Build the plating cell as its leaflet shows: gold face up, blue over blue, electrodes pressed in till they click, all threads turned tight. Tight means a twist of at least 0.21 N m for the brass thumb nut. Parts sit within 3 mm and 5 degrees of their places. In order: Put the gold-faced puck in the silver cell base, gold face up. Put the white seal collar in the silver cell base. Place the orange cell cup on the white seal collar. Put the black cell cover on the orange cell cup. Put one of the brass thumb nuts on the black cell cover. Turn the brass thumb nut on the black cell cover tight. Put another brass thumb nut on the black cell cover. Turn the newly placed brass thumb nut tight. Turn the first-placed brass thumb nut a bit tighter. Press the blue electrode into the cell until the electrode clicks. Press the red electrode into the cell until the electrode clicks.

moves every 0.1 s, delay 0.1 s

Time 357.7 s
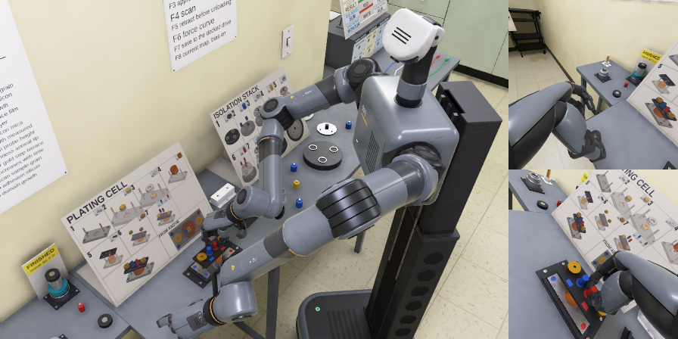C542 R474774475499600500403499526000t513538622i524557624m506545563r486543556e520714557 L457760408472577558582488556023t517481608i526427609m506456575r487459567e542650393

R500500503
R500498503
R500497503
hold
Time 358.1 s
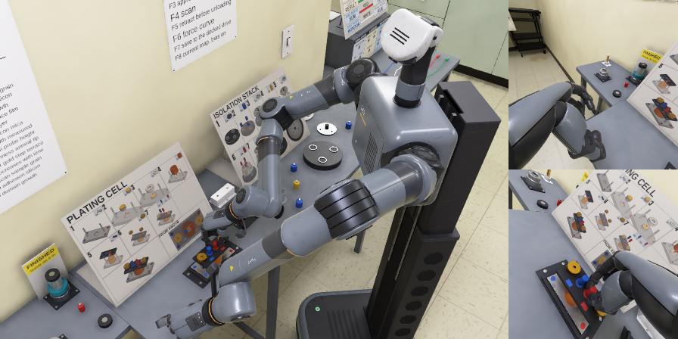C542 R474774475500600500403500526000t513538622i524557624m506545563r486543556e520714557 L456760408472577558582487556023t517481608i526427609m506456575r487459567e542650393

hold
Rt505517494i499484493
Rt502506498i500494498
R500497502t500499500i500501500
Rt500499500i500501500
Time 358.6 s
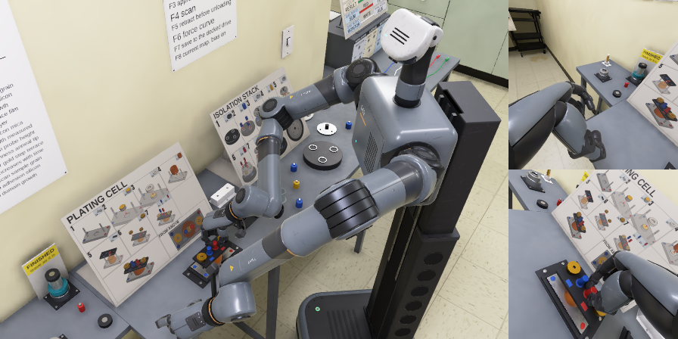C542 R474774475500600500403500526000t513536622i525558624m506545563r486543556e520714557 L456760408472577558582487556023t517481608i526427609m506456575r487459567e542650393

Rt500499500i500502500
Rt500499500i500502500
Rt501493500i501505500m500500502r500499502
Rt502486500i501512500m500499506r500499505
